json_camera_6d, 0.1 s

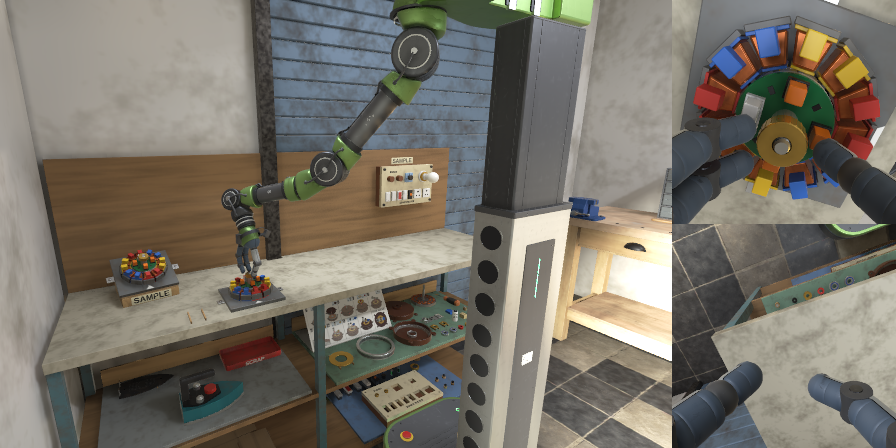R 731 -165 1525, 0 97 23, -96 6 -26, 66, tips 0 -21 146, 12 104 128, -12 21 147. L -287 154 1199, -3 96 27, 67 22 -71, 33, tips 0 26 145, 12 -24 146, -12 -25 146. Base. Camera 519, -1 -97 -23
{"right": {"position": [0.731, -0.165, 1.525], "rotation": [0.264, 0.225, -0.938, -0.965, 0.065, -0.255], "gripper": 0.066, "thumb": [0.000, -0.021, 0.146], "index": [0.012, 0.104, 0.128], "middle": [-0.012, 0.021, 0.147]}, "left": {"position": [-0.287, 0.154, 1.199], "rotation": [0.739, -0.159, 0.655, 0.674, 0.219, -0.706], "gripper": 0.033, "thumb": [0.000, 0.026, 0.145], "index": [0.012, -0.024, 0.146], "middle": [-0.012, -0.025, 0.146]}, "base": [0.000, 0.000, 0.000]}

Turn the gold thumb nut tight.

{"right": {"position": [0.731, -0.165, 1.525], "rotation": [0.264, 0.224, -0.938, -0.965, 0.065, -0.255], "gripper": 0.066, "thumb": [0.000, -0.021, 0.146], "index": [0.012, 0.104, 0.128], "middle": [-0.012, 0.021, 0.147]}, "left": {"position": [-0.286, 0.153, 1.200], "rotation": [0.175, -0.232, 0.957, 0.984, 0.078, -0.161], "gripper": 0.033, "thumb": [0.000, 0.025, 0.145], "index": [0.012, -0.024, 0.146], "middle": [-0.012, -0.024, 0.146]}, "base": [0.000, 0.000, 0.000]}
